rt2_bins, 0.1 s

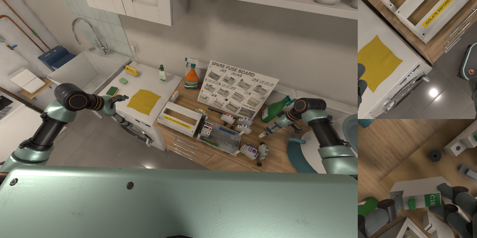R 425 -535 116, 1 -1 -100, -50 87 -1, 34, tips 0 -24 145, 12 33 147, -12 22 145. L 438 269 257, 35 -32 -88, -92 -32 -25, 126, tips 0 75 145, 12 -74 147, -12 -74 147. Base. Camera 119 1 760, 49 1 -87, 3 -100 0

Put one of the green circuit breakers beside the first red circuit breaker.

0 125 138 133 127 128 95 210 128 128 128 128 128 128 128 127 128 128 128 128 128 128 128 0 128 128 128 128 128 128 128 128 128 128 128 128
